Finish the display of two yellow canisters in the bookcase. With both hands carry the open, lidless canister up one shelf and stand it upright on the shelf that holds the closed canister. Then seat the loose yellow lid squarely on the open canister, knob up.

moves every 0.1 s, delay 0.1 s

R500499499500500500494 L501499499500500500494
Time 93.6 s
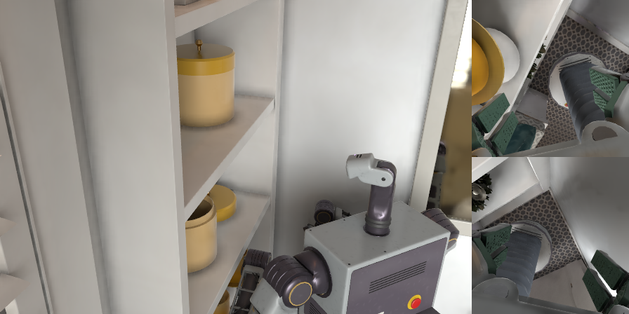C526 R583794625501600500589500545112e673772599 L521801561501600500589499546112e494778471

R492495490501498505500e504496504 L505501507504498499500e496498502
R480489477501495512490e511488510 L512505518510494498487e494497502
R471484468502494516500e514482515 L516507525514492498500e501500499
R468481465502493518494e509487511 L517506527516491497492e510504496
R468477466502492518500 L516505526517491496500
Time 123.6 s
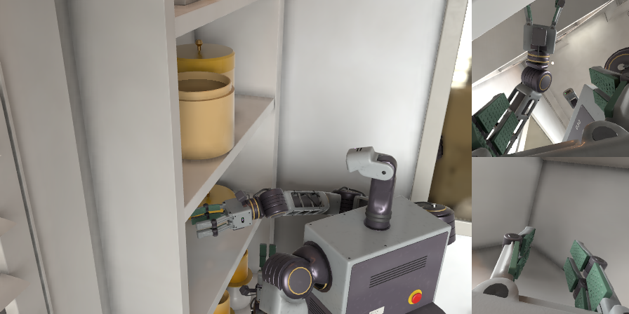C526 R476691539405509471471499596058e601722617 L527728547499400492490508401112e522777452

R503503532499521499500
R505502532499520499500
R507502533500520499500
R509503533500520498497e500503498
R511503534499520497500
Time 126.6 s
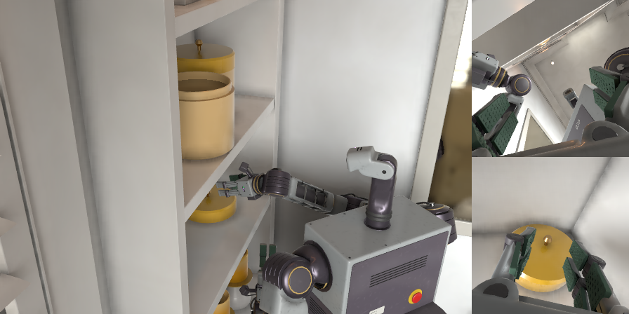C526 R494702611432536564568500573055e607730618 L527728547499400492490508401112e522776452

R477523523510500510494e511511501
R476520524509500509500e506507500
R477514523507500507490e502505499
R481508518504499505500e498502498
R486505513502499503500
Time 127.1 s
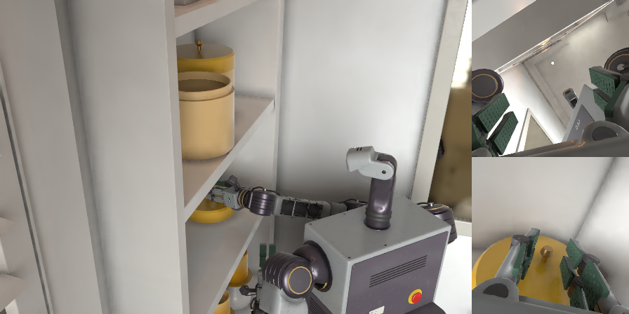C526 R482712623429517568569500573045e611735618 L527728547499400492490508401112e522777452

R494501507
hold
hold
R502498499501500500460
R501498500501500500460
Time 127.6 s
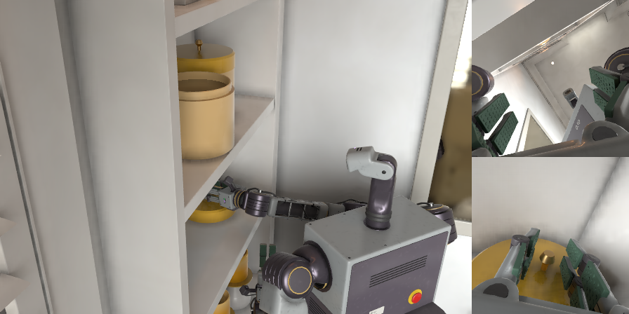C526 R478714626428514568568500573045e611735617 L527728547499400492490508401112e522777452

R501498500500500500460
R502498499500500500470
hold
hold
hold
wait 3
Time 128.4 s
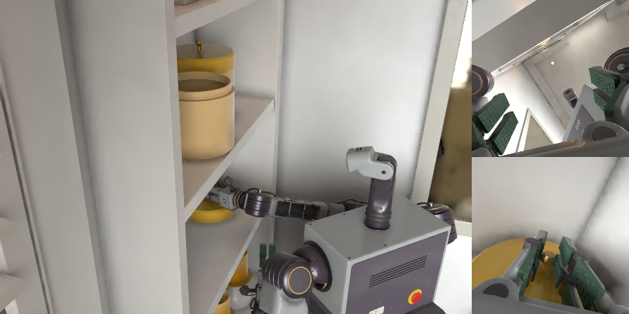C526 R478714627428514568568499573022e610735617 L527728547499400492490508401112e522777452

Re500490505
R502498499e502482510
Re502478511
R501498499e502478510
Re501477509
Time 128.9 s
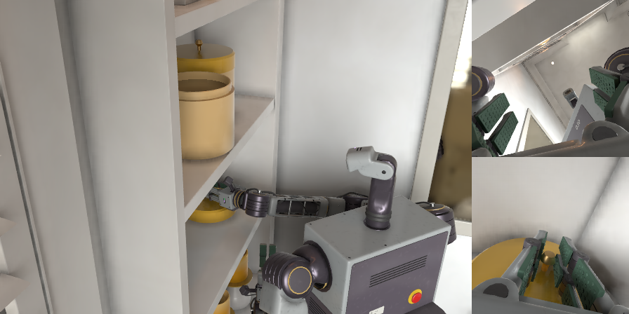C526 R478714627428514568568500573022e611729620 L527728547499400492490508401112e522777452

Re501476509
Re501477508
Re501477507
Re501477506
R502497498e501478505
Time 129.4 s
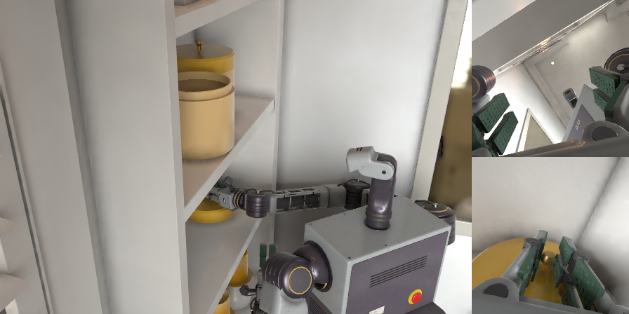C526 R478714627428514568568500573022e612717625 L527728547499400492490508401112e522777452

R503489496500498500500e502483504
R503481491500497500500e502487503
R502477481500494501500
R499479469500490501500
R496480459500487501500
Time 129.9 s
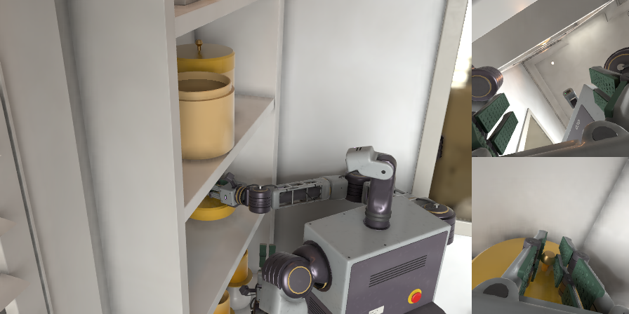C526 R478708621423514562563500578022e613709627 L527728547499400492490508401112e522776452

R494480452501485501500e496492499
R494480449501485501500e494492498
R495480448501485501500e494492498
R498480448500484501500e495493498
R500480448500483501500e497492499
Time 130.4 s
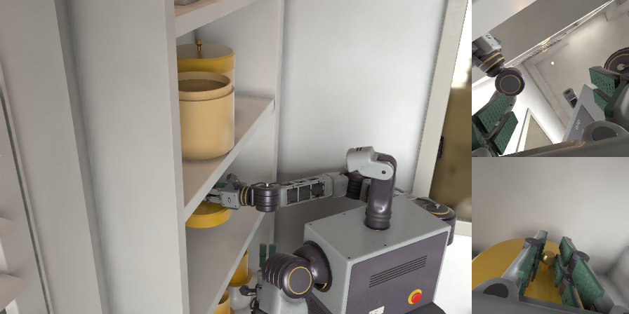C526 R474698595409513540540500592022e610705626 L527729547499400492490508401112e522777452

R503479448501482501500e500490501
R506479448501481501500e499489500
R509478451501481501500e501488501
R511476452500481501500e501488501
R513476454500482501500e503485501 Le500498501
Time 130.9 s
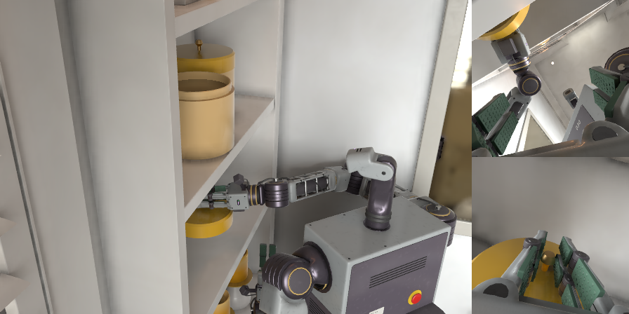C526 R476688568401512507507500600022e609700626 L527729547499400492490508401112e522777452

R515474454500481501500e503482501
R517474455501481501500e503478500
R519470455500482501500e504475500
R521469457500483500500e505471499
R522469457500482500500e506466497
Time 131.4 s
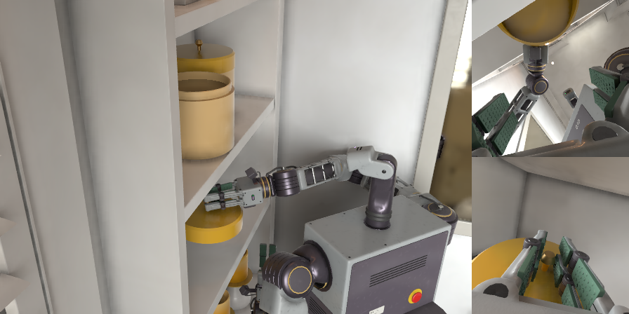C526 R484674544404511474474500596022e611689626 L527729547499400492490508401112e523776452

R524467459501483500500
R526468462501484499500
R526473470500486499500
R524477477500489500500
R523480481500490500500
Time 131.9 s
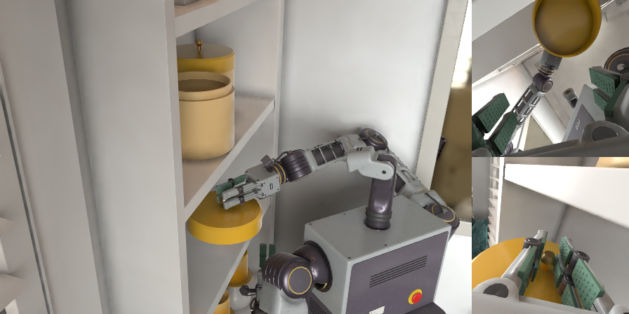C526 R496660525416513448447501585022e616669624 L527728547499400492490508401112e523776452

R523481483500491499500
R524482486500492499500
R526482486500492500500
R529479486500491500500
R536473486500489499500
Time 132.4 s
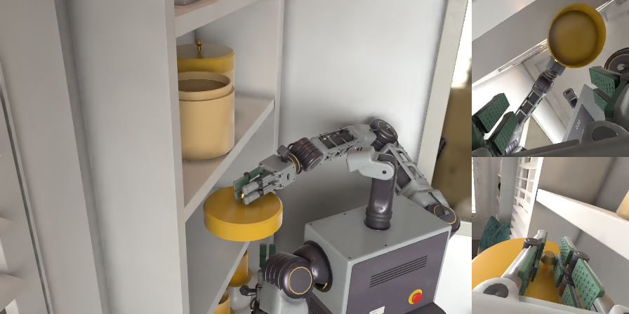C526 R509651516426514435434501575022e622660622 L527728547499400492490508401112e522776452

R540466488500489499500e495521507
R539460491500491500500
R536456495500494500500
R531453499500496501500
R525450502e503489496
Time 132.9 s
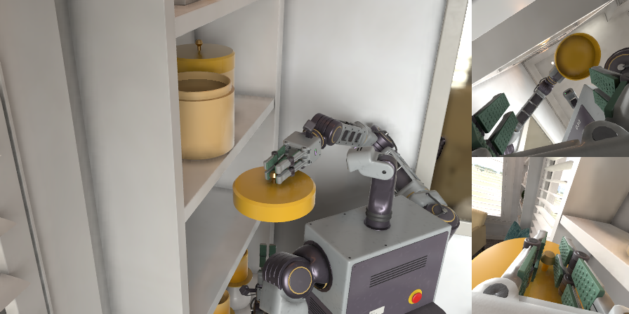C526 R528632512437516424423502564022e621667625 L527728547499400492490508401112e522777452

R518447506500501501500
R513446508500503501500
R507446509500504502500
R503445510500506502500e504474487
R499446510499507501500e506471484
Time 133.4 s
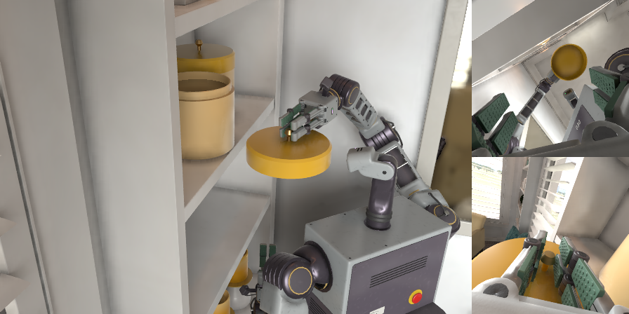C526 R534605516434516426426500567022e622657621 L527728547499400492490508401112e522777452

R497446510499507501500e504470481
R495446509499508501500
R493446510499509501500
R489448511500511501500
R483451514500513502500e501471469
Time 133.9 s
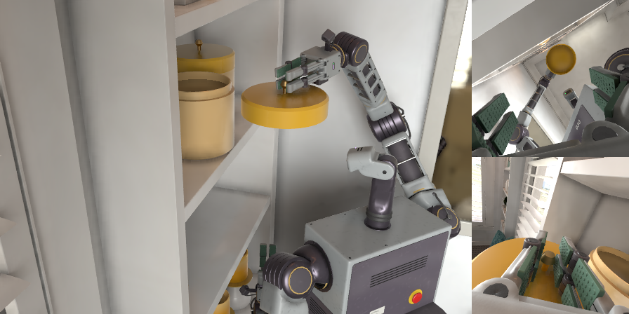C526 R530576522424516437436500577022e623641609 L527728547499400492490508401112e522777452

R474460517499515502500e500473468
R465470520499516501500e496479470
R457485524499517501500e492486475
R453496526499516502500e490492481
R452504527499515502500
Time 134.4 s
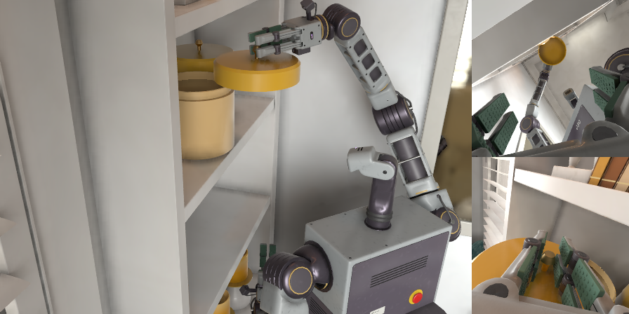C526 R512561533410514460459500591022e621628592 L527728547499400492490508401112e522776452

R454506526499515502500
R456507525500515502500
R459507523500513501500
R462507521500512501500
R467505516500510501500
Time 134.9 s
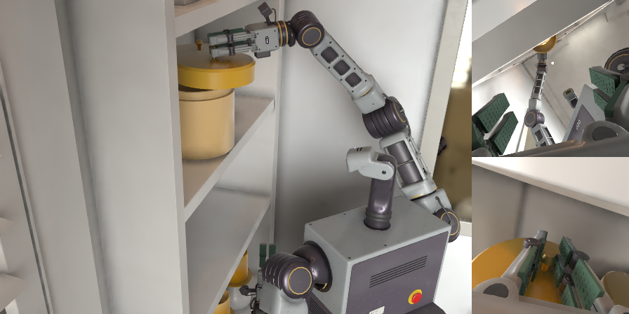C526 R487565546402513483483500599022e613626583 L527728547499400492490508401112e522777452

R475503509500508501500
R484501503500505501500
R494500500
hold
R504498500
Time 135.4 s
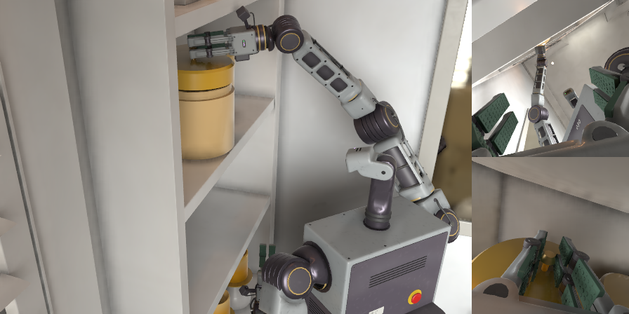C526 R477567549401512493493500600022e605627574 L527728547499400492490508401112e523777452

hold
hold
hold
hold
R503498497
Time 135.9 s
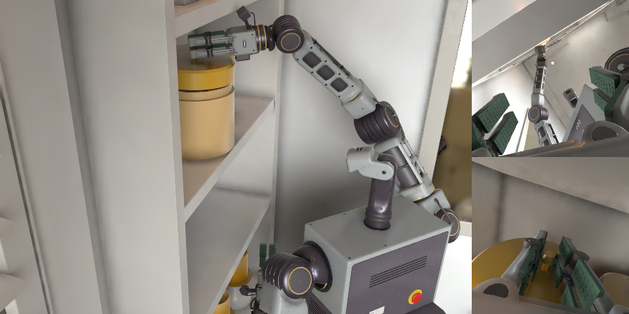C526 R477567550401512493493500600022e605627574 L527728547499400492490508401112e523777452

Re501498498
hold
hold
hold
R502500500500500499500
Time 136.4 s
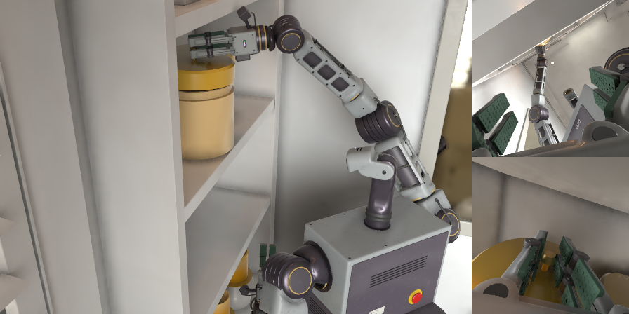C526 R477567549401512493493500600022e606627574 L527728547499400492490508401112e523777452

R502502500
R503505500499500499500
R504507500
R504509500500500500500
R503509499
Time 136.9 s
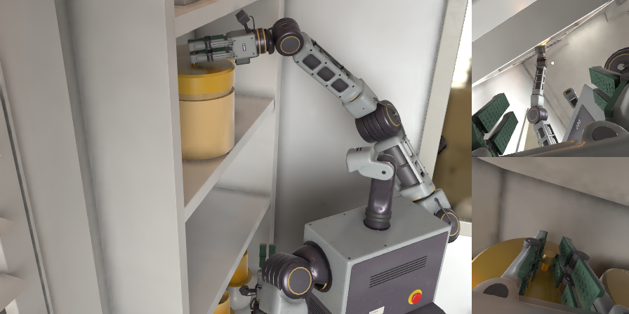C526 R477570550401514493493501600022e607627576 L527728547499400492490508401112e523777452

R503508499
R503506499
R503504499
R503502498
hold
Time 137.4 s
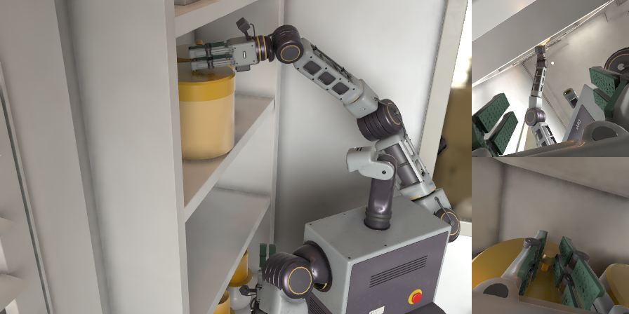C526 R477574550401513493493500600022e609628580 L527728547499400492490508401112e523777452

R502501499
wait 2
R502500499500500499527
R502499499
R503498499
R506497499
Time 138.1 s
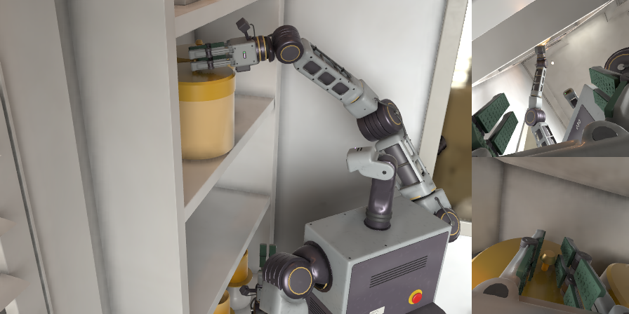C526 R477574550401514493493500600036e609628580 L527728547499400492490508401112e522777452

R513498499
R522497500
R533497501e526494515
R541496502
R547496502
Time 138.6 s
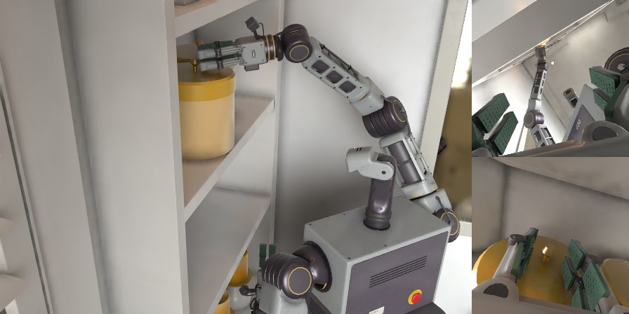C526 R484574550401514493493500600050e616626585 L527728547499400492490508401112e523777452

R548496502
R548496502e535499517
R547496501e535500515
R543497501e531502513
R537498501
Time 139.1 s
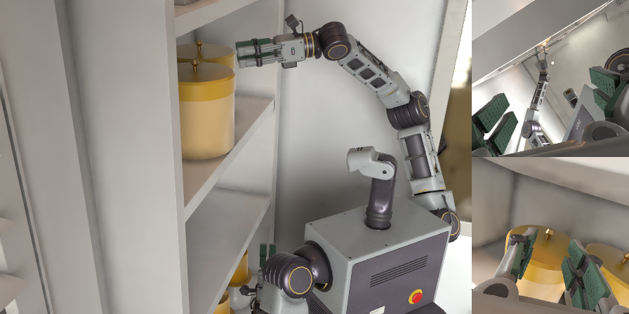C526 R509572552401513493493501600050e635625595 L527728547499400492490508401112e522776452

R529497500
R520497500
R510499500
hold
R501499498
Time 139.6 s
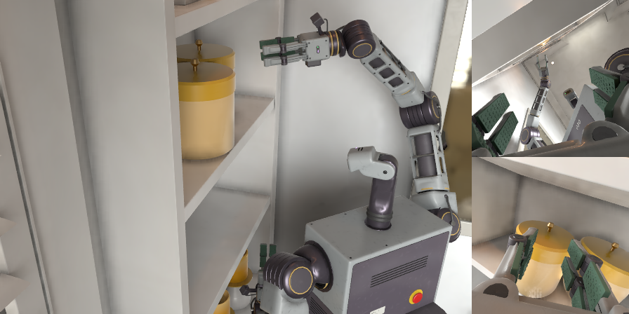C526 R522571553401514493493501600050e644626599 L527728547499400492490508401112e522777452

hold
hold
hold
hold
hold
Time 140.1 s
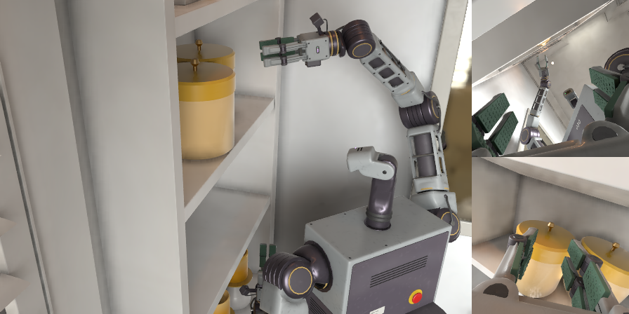C526 R522572553401514493493501600050e644626599 L527728547499400492490508401112e522777452

hold
hold
hold
hold
hold
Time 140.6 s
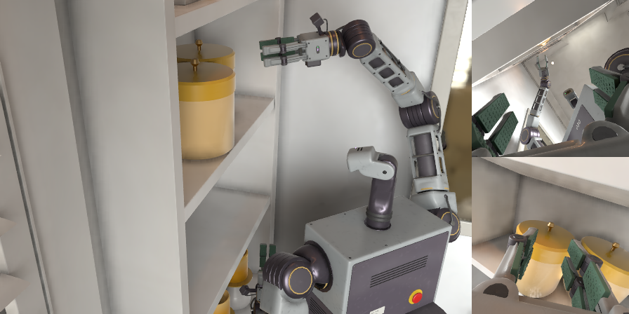C526 R522572553401514493493501600050e644626599 L527728547499400492490508401112e522777452

done
